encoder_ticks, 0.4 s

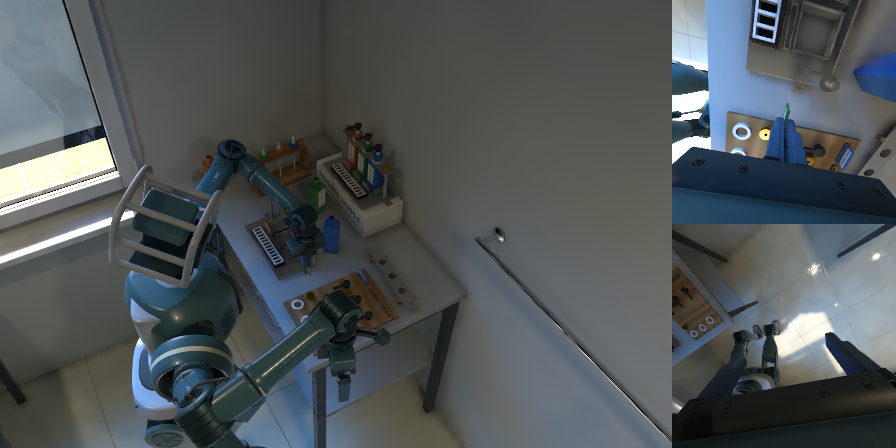R joints -9 134 36 96 -44 103 -151, 362 -317 472, 0 0 -100, 0 -100 0, 110. L joints 93 71 -110 121 -98 75 -19, 369 303 96, 0 0 -100, 94 34 0, 3. Torso joints 408. Base. Camera 230 -1006 1640, 12 68 -72, 99 -16 1
1942,3568,2457,3136,1552,3216,331,110,3109,2852,799,3422,935,2900,1828,3,408,0,0,2048

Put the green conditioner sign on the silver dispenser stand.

1942,3569,2457,3136,1552,3216,331,110,3085,3106,794,3509,887,2900,1674,0,408,0,0,2048
